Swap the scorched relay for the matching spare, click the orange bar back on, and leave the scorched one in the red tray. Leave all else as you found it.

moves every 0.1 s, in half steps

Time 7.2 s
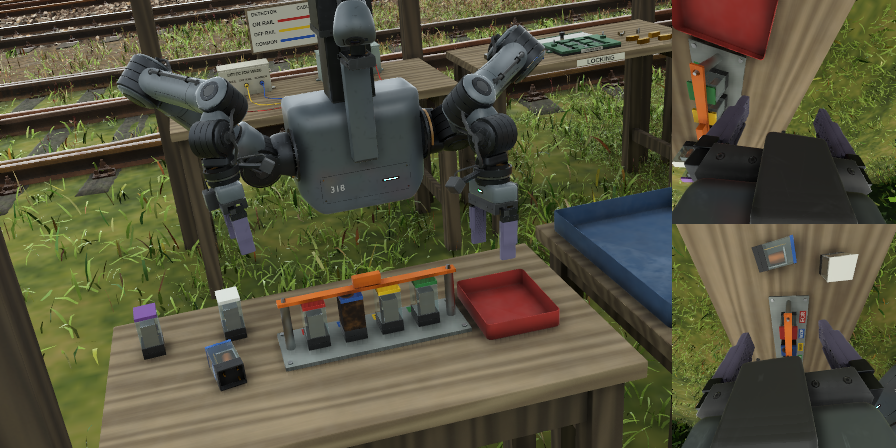C524 R435656593510599496466508594094e385585660 L554665577495599488536491407094e583593657

hold
R500498500 L500498500
R500492500e500492500 L500492500e500492500
R500482500e500482500 L500484500e500482500
R500476500e500474500 L500476500e500474500
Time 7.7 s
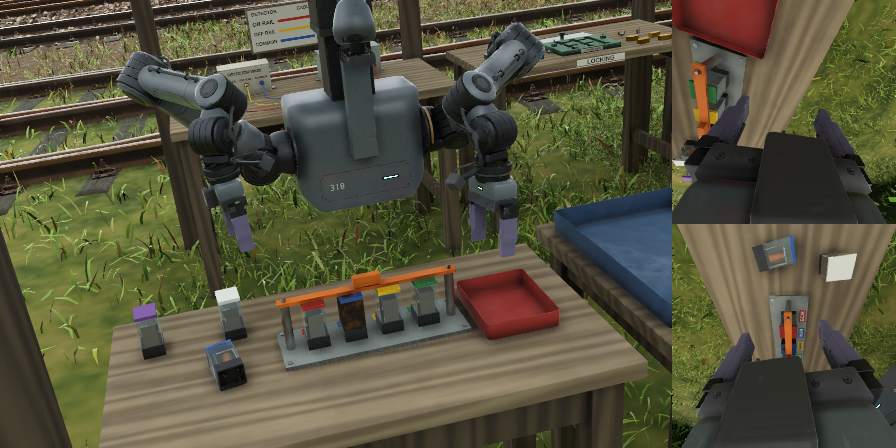C524 R435654593510599496466508594094e385583660 L554663577495599488536491407094e583591657

R500470500e500468500 L500470500e500468500
R500462500e500462500 L500462500e500462500
R501454498e502458501 L498454499e498458499
R500448500e504454502 L498448499e496456500
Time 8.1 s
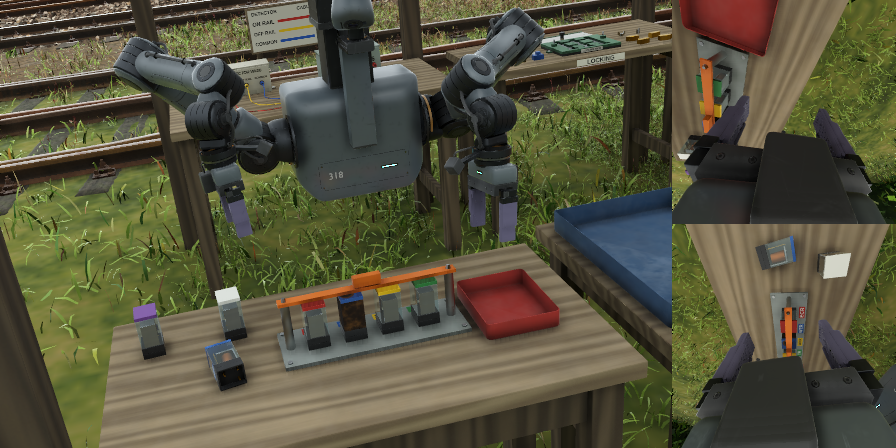C524 R435646593510599495466508594094e386575660 L554655577495599488536491407094e583583657

R500450500e504456502 L500450500e497456501
R500458500e500458500 L502458501e500458500
R500460500e500458500 L502460501e500458500
R500458500e500458500 L500458500e500458500
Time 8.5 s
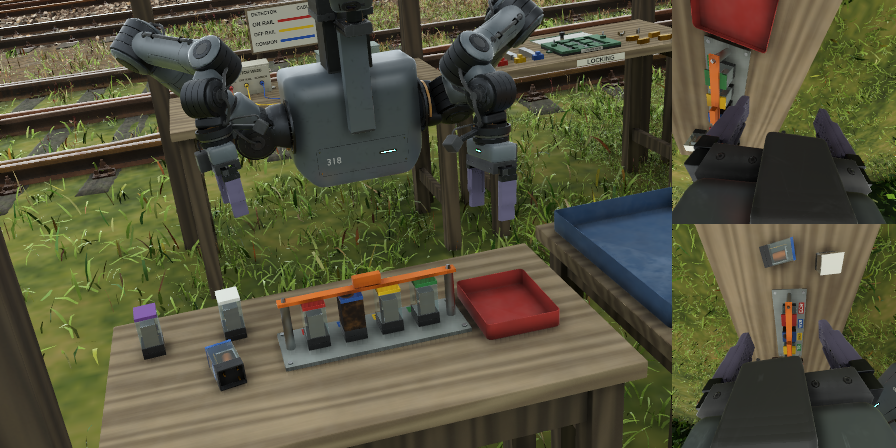C524 R435635593510599495466508594094e386565661 L554645577495599489536491407094e582573658

R500458500e500458500 L498456499e500458500
R500458500e500458500 L500458500e500458500
R500460500e498460499 L500462500e500460500
R500460500e500460500 L500460500e500460500
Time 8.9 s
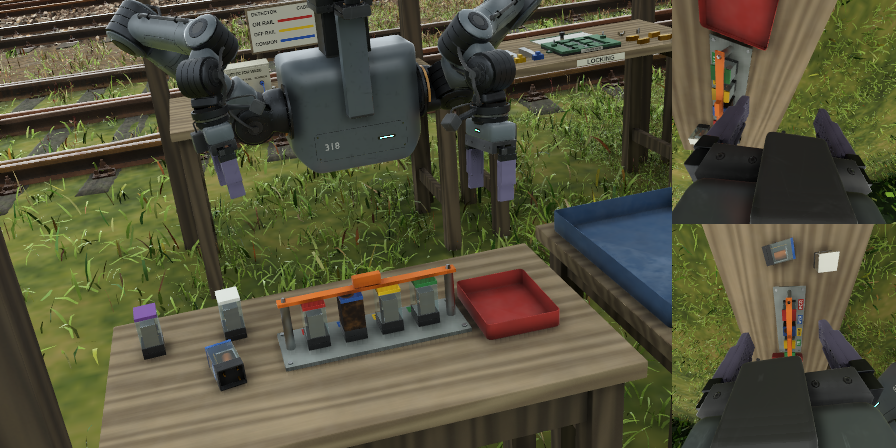C524 R435626593510599495466508594094e386556661 L554635577495599488536491407094e582564658

R500462500e500460500 L500460500e500460500
R500462500e500460500 L500460500e500460500
R500462500e498462499 L500462500e500460500
R500458500e500460500 L500460500e500460500
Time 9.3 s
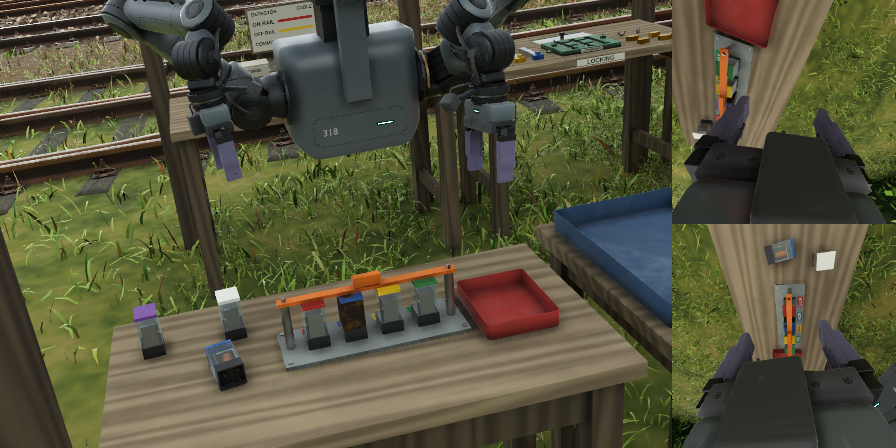C524 R435617593510599495466508594094e386547661 L554626577495599488536491407094e582555658

R500458500e500458500 L500460500e500460500
R500458500e500458500 L500458500e500458500
R500462500e498460499 L500460500e500460500
R500460500e500460500 L500458500e500460500
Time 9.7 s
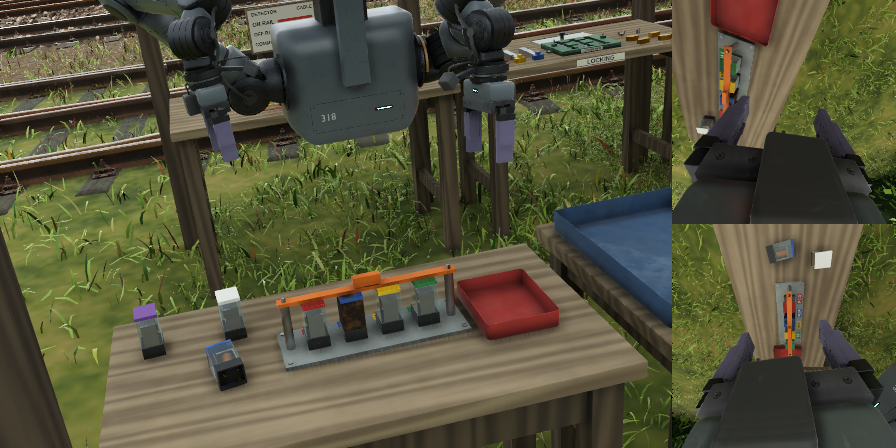C524 R435608593510599495466508594094e386538661 L554617577495599488536491407094e582546658

R500462500e500460500 L500462500e500460500
R500460500e500460500 L500460500e500460500
R500460500e500460500 L500460500e500460500
R500460500e500460500 L501460498e500460500
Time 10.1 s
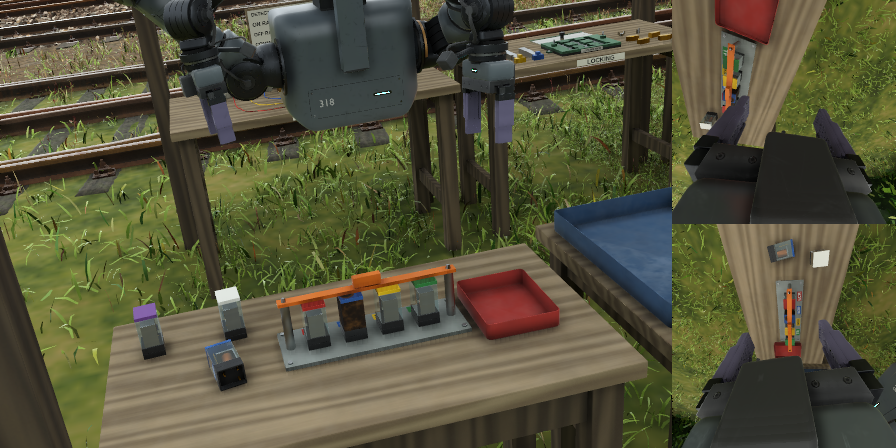C524 R435599593510599495466508594094e386529661 L554608577495599488536491407094e582537658

R500458500e500460500 L500460500e500460500
R500462500e500460500 L500462500e500462500
R500462500e500460500 L500462500e500462500
R500462500e500460500 L500462500e500460500
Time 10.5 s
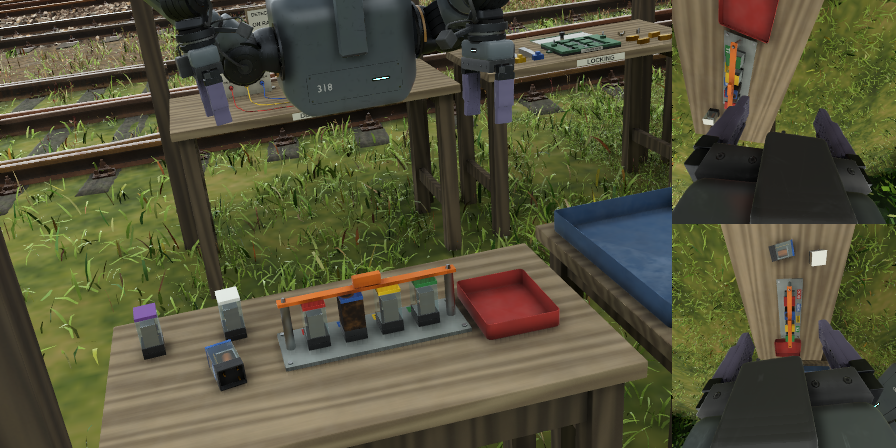C524 R435591593510599495466508594094e386520661 L554600577495599488536491407094e582528658

R500460500e498460499 L500460500e500460500
R500460500e498460499 L500460500e503460499
R500464500e496462498 L500464500e503462499
R500472500e495466496 L500472500e505466498
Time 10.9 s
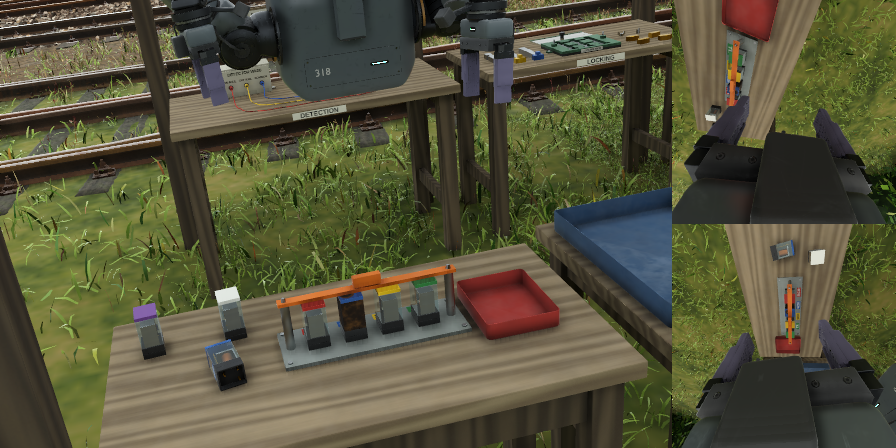C524 R435582593510599495466508594094e386511660 L554591577495599488536491407094e583519657

R500480500e496476498 L500482500e503476499
R500488500e500486500 L500490500e500488500
hold
hold
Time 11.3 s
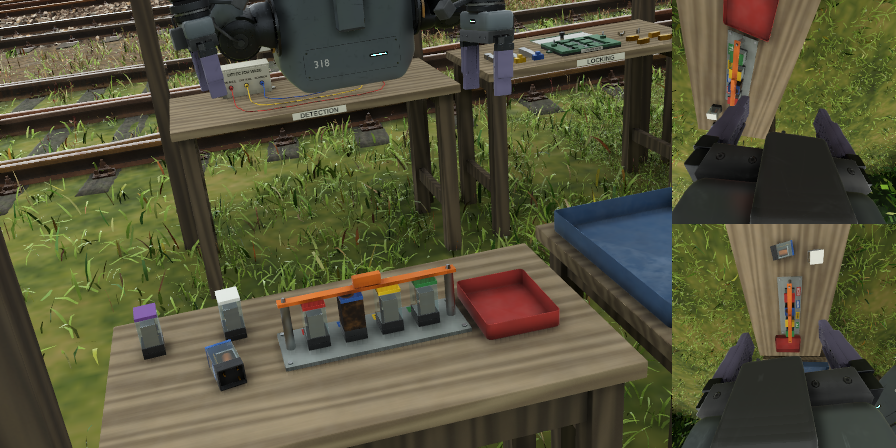C524 R435579593510599496466508594094e385508660 L554589577495599489536491407094e583516657

hold
hold
L500498500 B498497506
B494490520
B490482537
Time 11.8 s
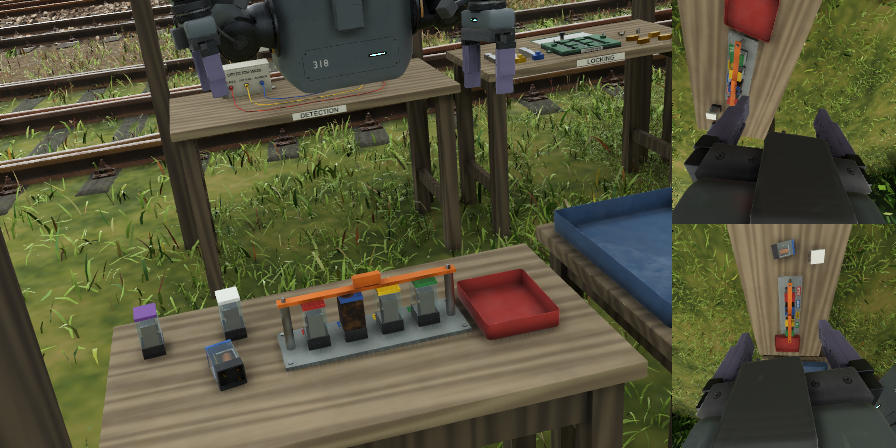C524 R436579592510599496463508593094e385508658 L556588579495599488538491408094e582516660

B486474551
B484469561
B482467565
B483468564
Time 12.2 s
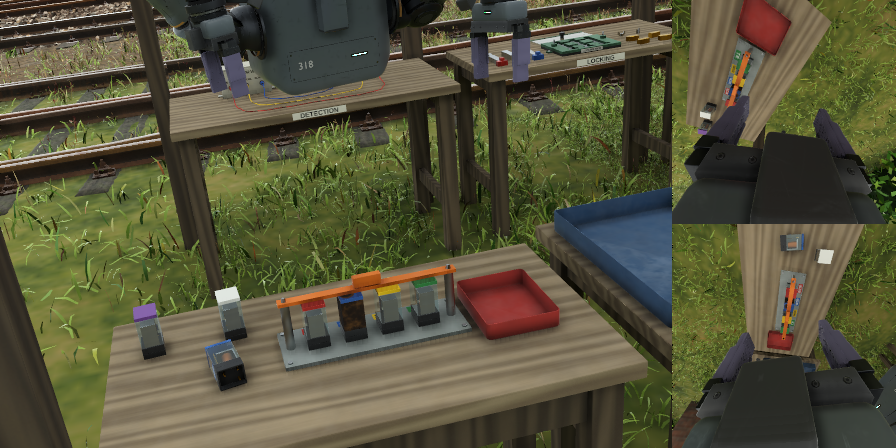C524 R444579587510599498448508585094e382508643 L564589596497599487554491416094e577516680

B485472557
B488477546
B492485530
B496494513
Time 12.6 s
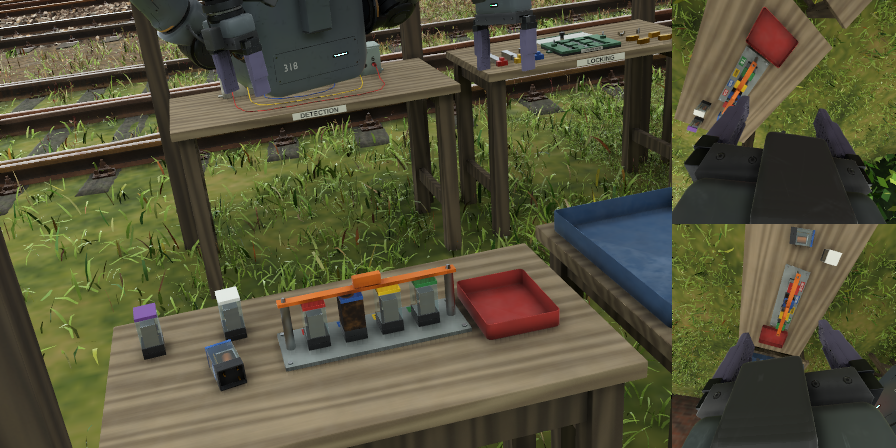C524 R451579585511599499436507576094e382508631 L569589610499599487565491425094e569516696

hold
hold
hold
hold
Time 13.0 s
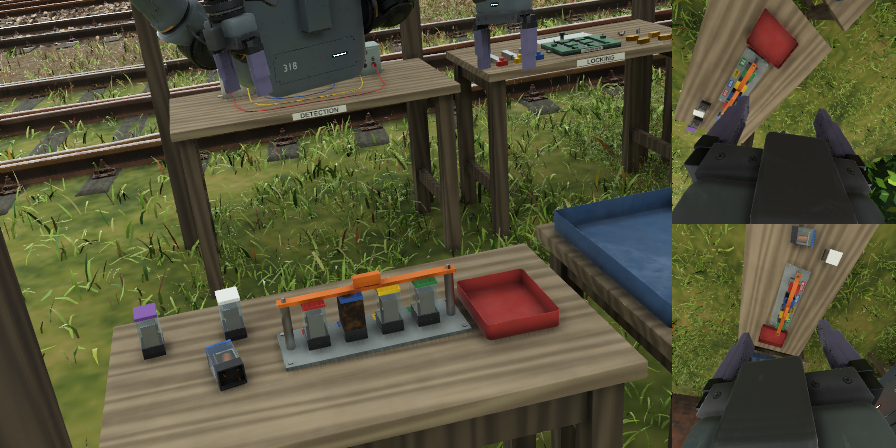C524 R451579585511599499436508576094e382508631 L569589611499599487565491425094e569516696

hold
R491530500497516496480 L478524491499502506500
R481564502496532494500 L454552484498504513500
R473586505495540491500 L438570481497506516500
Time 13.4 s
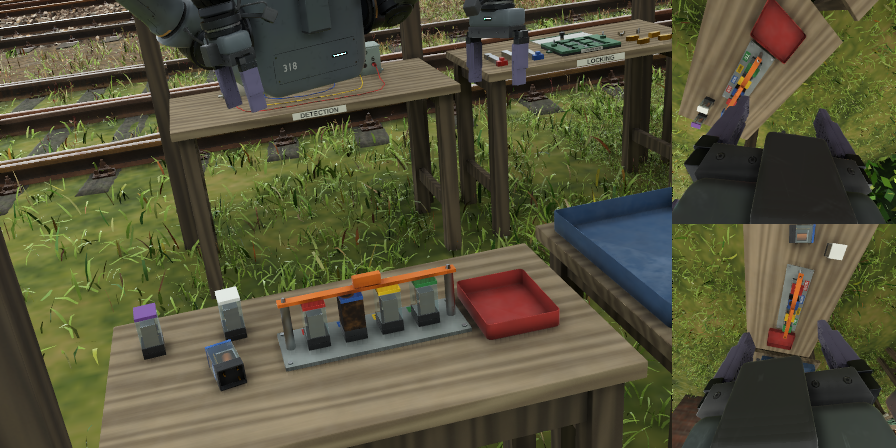C524 R449588585513599495449511585084e377513629 L562596608493599487564494424094e571519695

R471594504494546490500 L431574477495506520500
R471598504494548490500 L424576478496504522500
R470600503494550490500 L421574479495502524500
R468600502494550490500e450584484 L417570484495500529500
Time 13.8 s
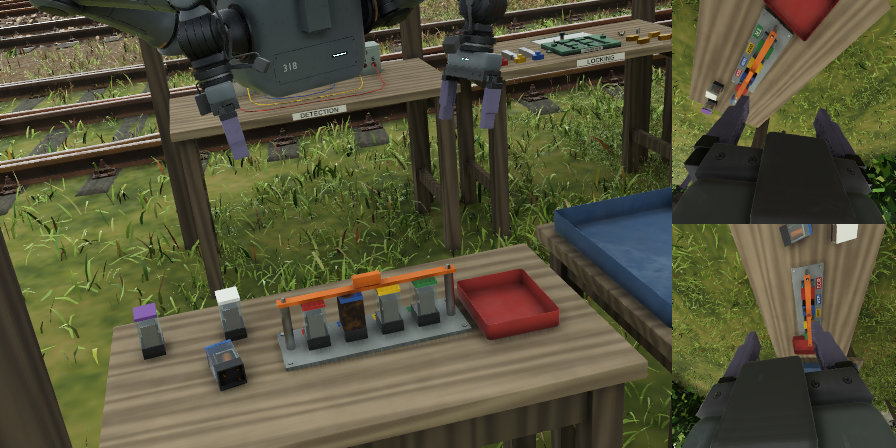C524 R442610586517597485485518597074e364528626 L545613604475596484562503422094e577531690

R468598502492550489500e452590488 L412566488496500531500
R468598502493548488500e455596496 L410562489496498531500
R470594503495546488500e456606499 L408556493495494533500
R474576503496538489500e465606503 L424542496497492530500
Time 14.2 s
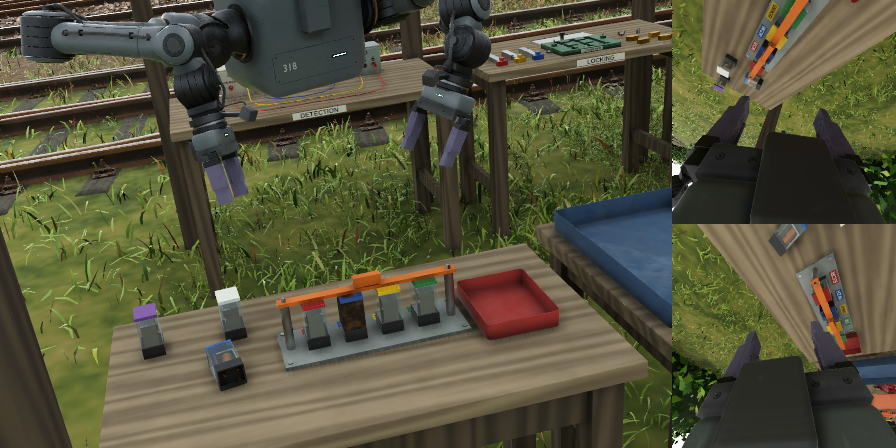C524 R435631586519595474521522595074e354550624 L526626602454586480563516424094e582547687

R483560503496528489500e477570511 L441528498499492524500
R487552500495524491500e496480513 L447522499500494522500
R481554502497526492500e500450513 L443522499500492527500
R475570501498532486500 L425524499500488536500
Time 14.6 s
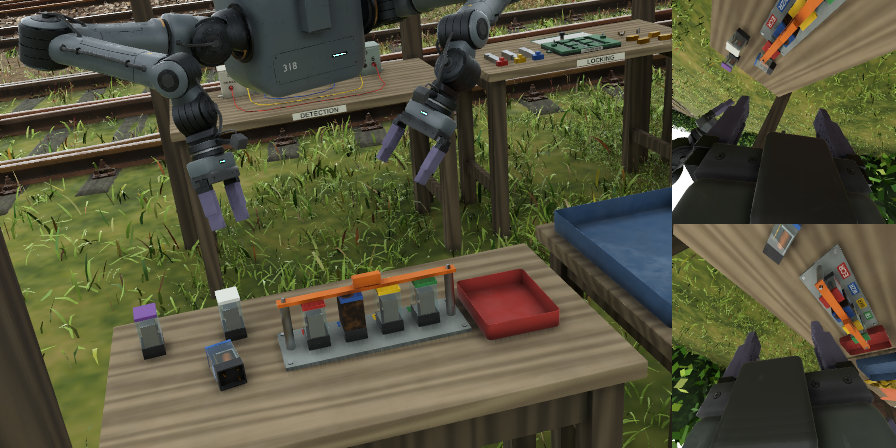C524 R432644587520593468542521588074e351554627 L513631601439576477563528428094e585558686

R474586503496540480500 L407528504503482544500
R467594504494544479500 L399524502507478550500
R467596504495544478500 L402516501509474554500
R467598504497544479500 L413508500511470554500
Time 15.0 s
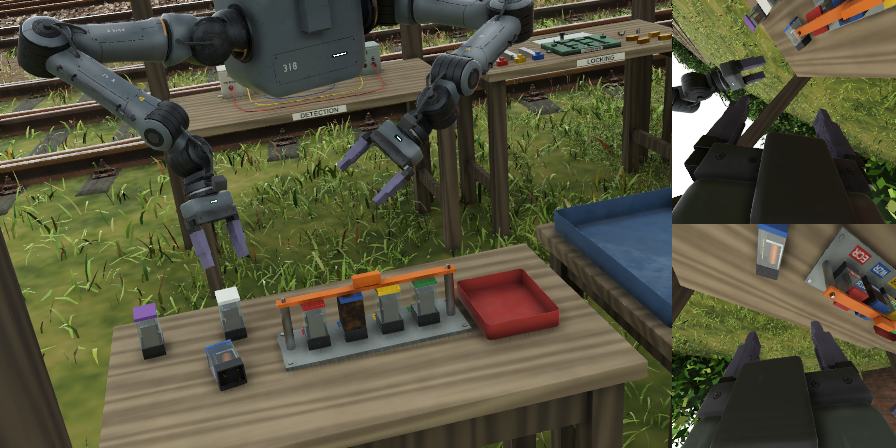C524 R425665587523588458571514569074e349556628 L491635602420550468559556441094e587580687

R465600503496542480500 L422502500515468556500
R468600502495536482500 L435496497517468555500
R467602504496530485500 L442494496519468556500
R469602505496526485500 L455494491520466554500e473594532
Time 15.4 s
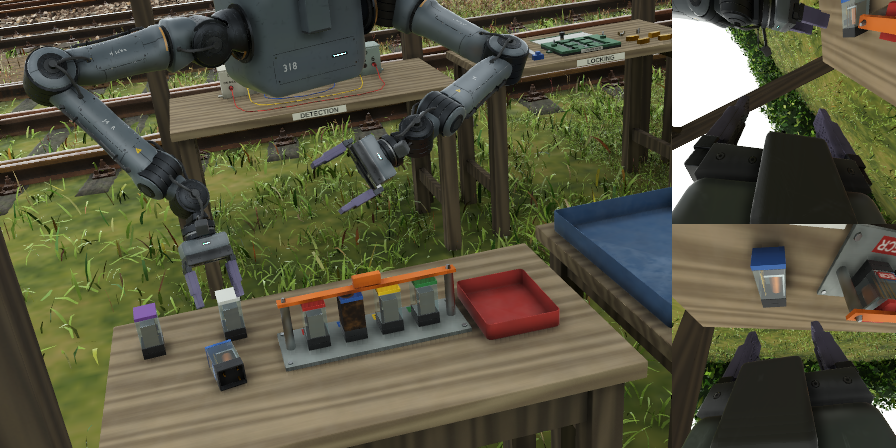C524 R418687588522584450588505547074e348570628 L477635601415521452541584464094e583604693

R471598506497522488500 L464496491523466553500
R476582504497514492500 L476496490526466553500
R484562501498508495500 L486500489527466553500
R490534502499504497500 L492502489527464553500
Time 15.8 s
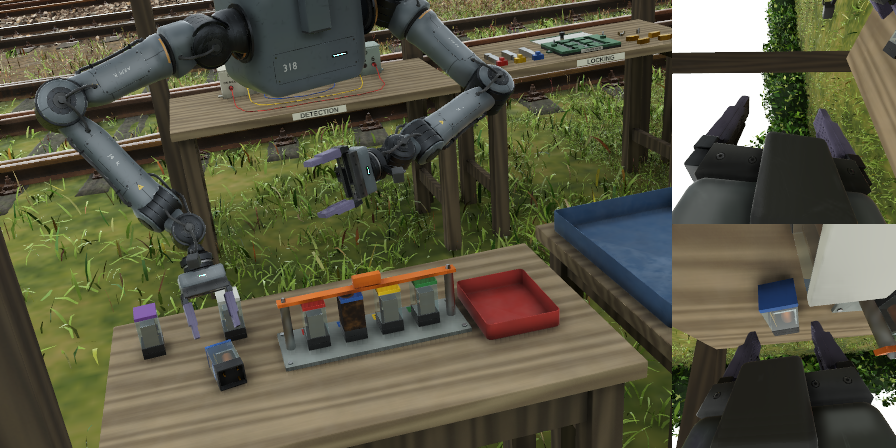C524 R414703589521582447593500538074e348586631 L473634598426500433509599489094e575623701

L498508490530464553500
L506514487530464553500
L512520488531464551500
L517528493534466550500
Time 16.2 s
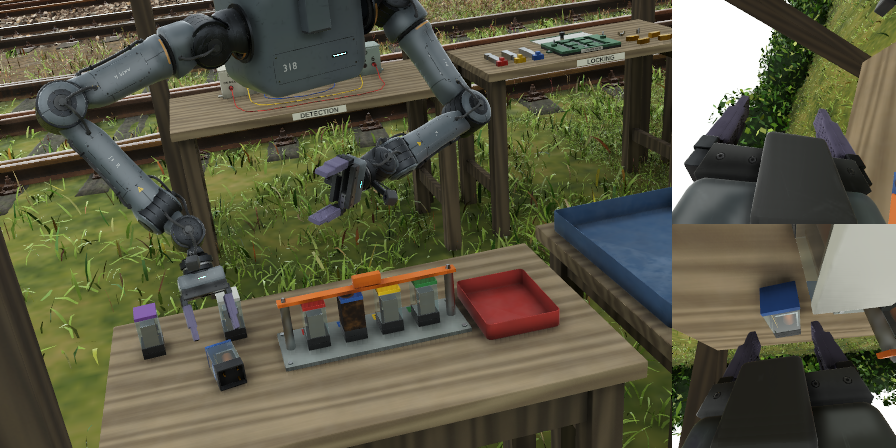C524 R413704589521582447593500538074e348587631 L474638596449493414470595511094e563638711

L521532497533464552500
L524538501532464549500e432544543
L524544505533464547500e434538539
L528550507533464547500
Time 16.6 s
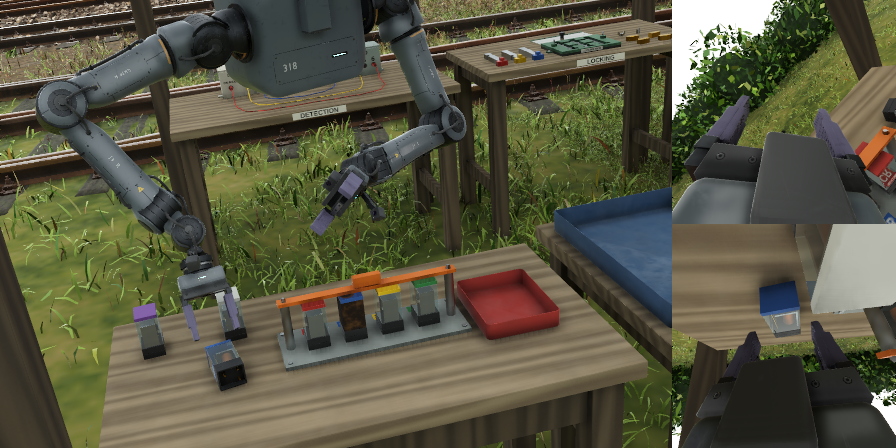C524 R414704589521582447593500538074e348587631 L480647597475502403433572519094e548648721

L525556512533462547500
L524560519533462547500
L524564523534462545500
L524568529534462545500
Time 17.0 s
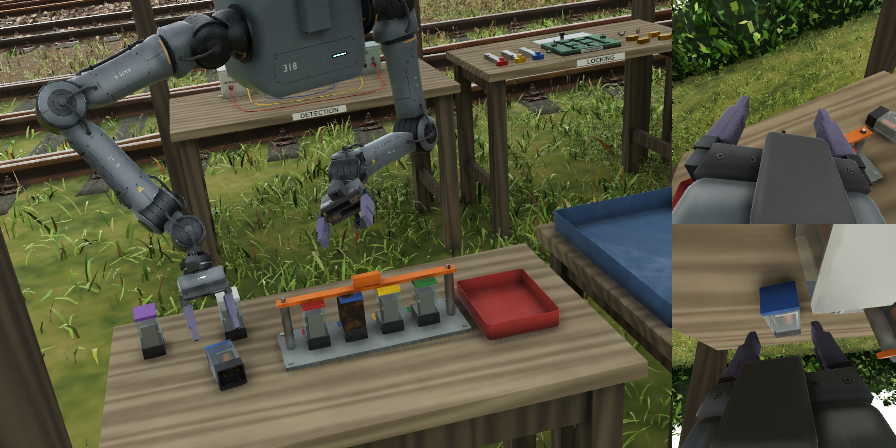C524 R413704589521582447593500538074e348587631 L486661601499522403408539510094e532654730

L521570535532462544500
L519572538533462543500
L518570540532462540500
L514560536528466534500e446496514
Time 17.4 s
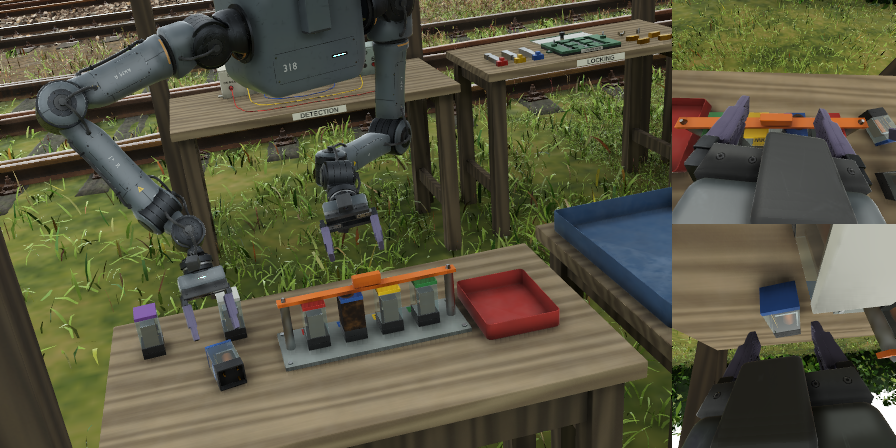C524 R413703589521582447593500538074e348587631 L490676610515547413401508488094e515655737

L510548529523474527500
L506524514511486514500
L502508505
hold
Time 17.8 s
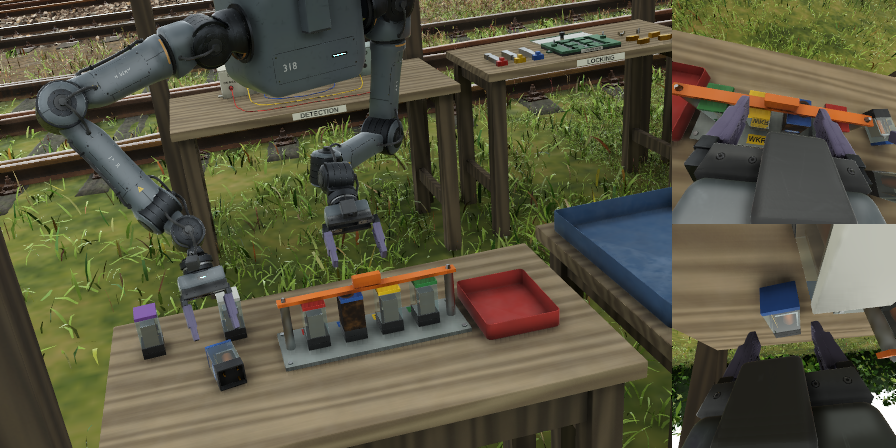C524 R413704589521582447593500538074e348587631 L491681613518555418402500479094e510654738

hold
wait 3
L499498497
L499498497502500501500
hold
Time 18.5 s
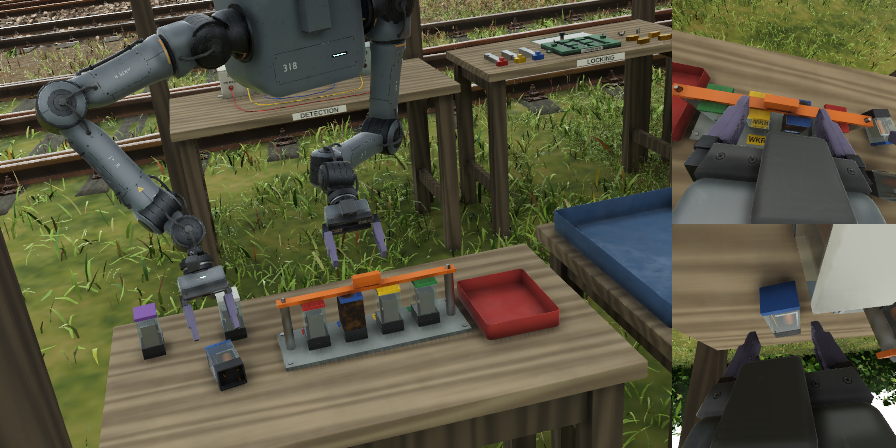C524 R413703589521582447593500538074e348587631 L491681612517555418402500479094e510654737

hold
L502500501
R503508495
R506524483
R510536476501500498500 L502506492
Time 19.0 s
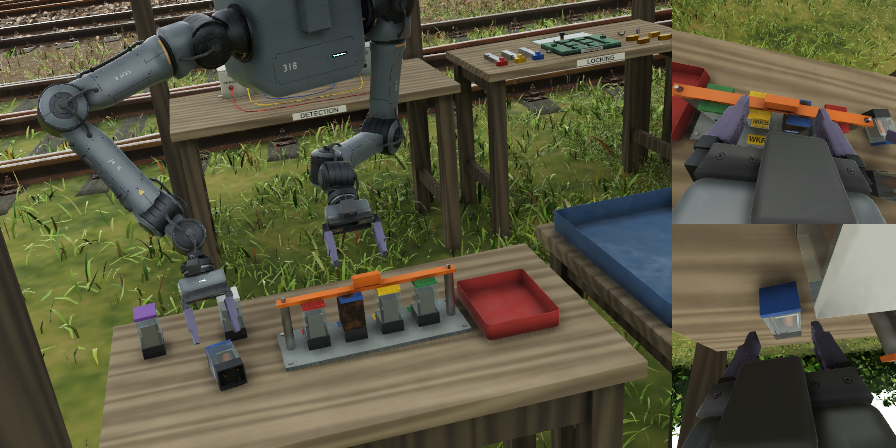C524 R414706587521582447593501538074e349590631 L491681612517555419402500479094e510654737

R512538475 L507518477
R510538474 L509524464
R510540474 L510528461
R510538476 L509528462
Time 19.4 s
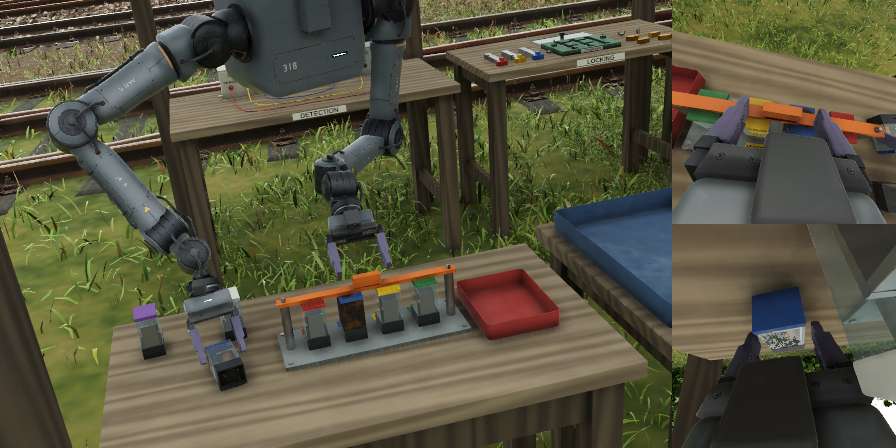C524 R416715581522582447593500538074e351600632 L493686606518555419402500479094e510654732

R511534478 L509526464498500499500
R508524484500500500470 L506518474498500499460
R504512493 L503508490500500500460
L500502500500500500460
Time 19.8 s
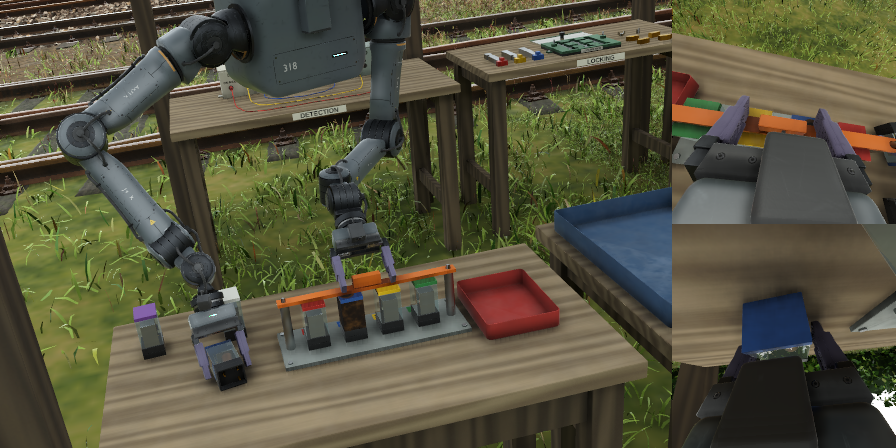C524 R418720578522582447593500538074e354606633 L494689600518554418402500479094e510653728

hold
L500500500500500500461
hold
hold
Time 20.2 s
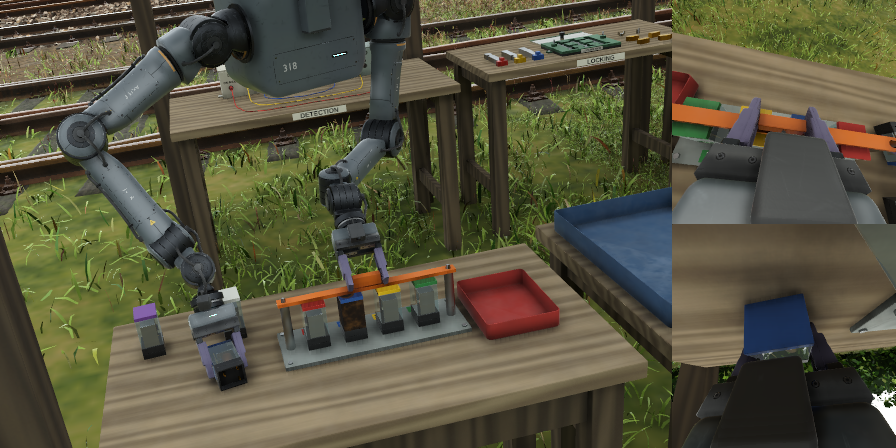C524 R418720578522582447593500538059e354606633 L494690600518554418402500479064e510653728

hold
R500482500 L502492501500500500490
R499450497 L502478501500500500490
R499420497 L502462501500500500490
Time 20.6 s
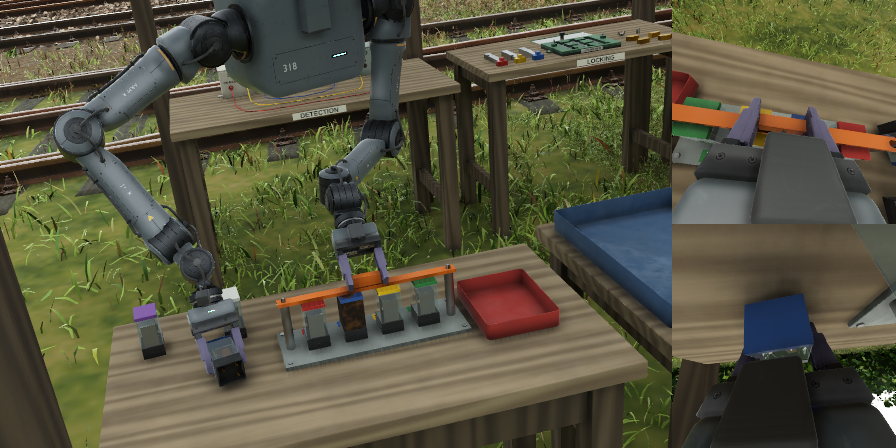C524 R418715578522582447593500538059e353601632 L494688600518555418402500479063e510653728

R501402498 L500456500
R505398507504506493500 L498458499
R515400519510516480500 L498454499
R529418536518528467500 L506442501
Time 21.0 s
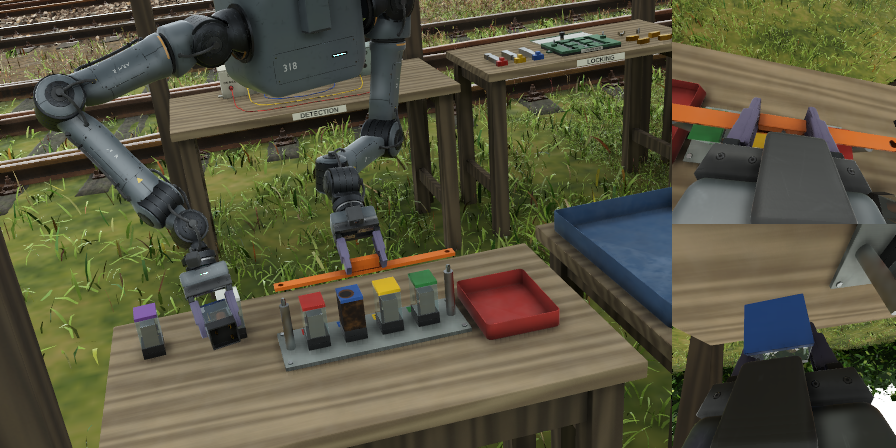C524 R419694580524582449594492532059e349581629 L494679600518555418402500479063e510653728

R540442551524538456500 L520426505500498500500
R545460558529544450500 L547428514500496500500e521502497
R546472560533548447500 L575452523500494500500e540508513
R547484559536546449500 L597474530500492500500
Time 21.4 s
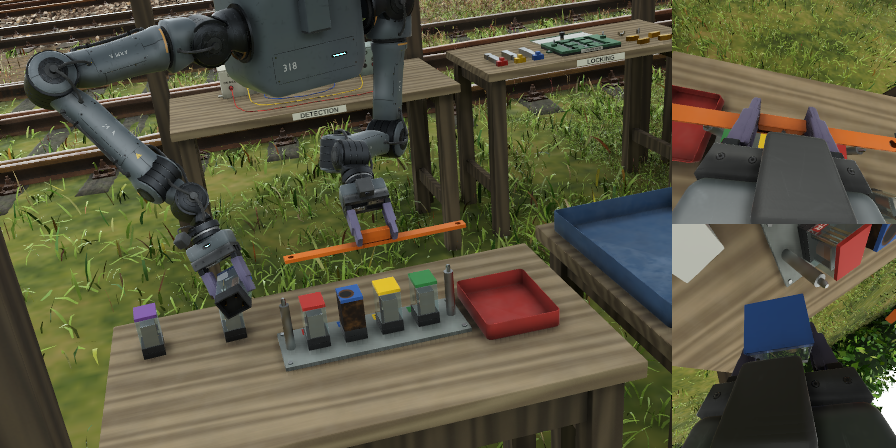C524 R428684592539581456589455496059e348572628 L504665603520555419403500477063e514654728

R545494558539544452500 L600482531500490500500
R544500555543544454500 L600480531498490499500
R543506557545544453500 L600480531498492499500
R542508556546544456500 L600480531500492500500
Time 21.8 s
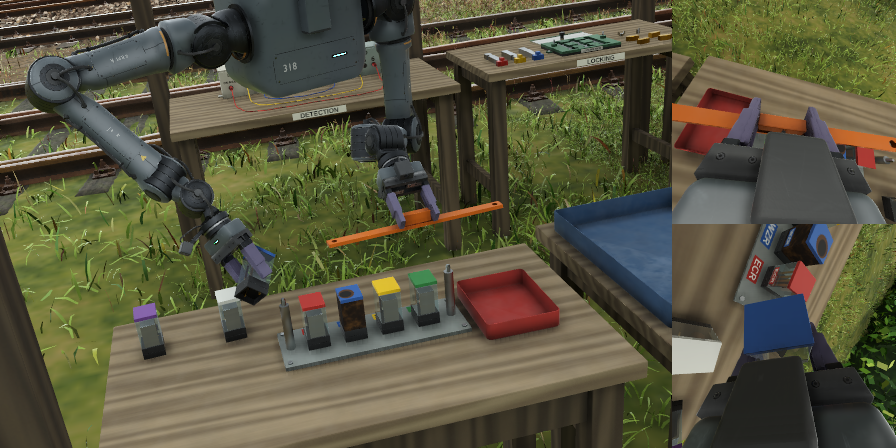C524 R438684605554577466559436451059e348575629 L526661611525555420405500470063e524655736

R542506556547542458500 L600480531500492500500
R542506556552540458500 L600480531500492500500
R541508558556538463500 L600482533500490500500
R540506555557536465500 L600482533500490500500
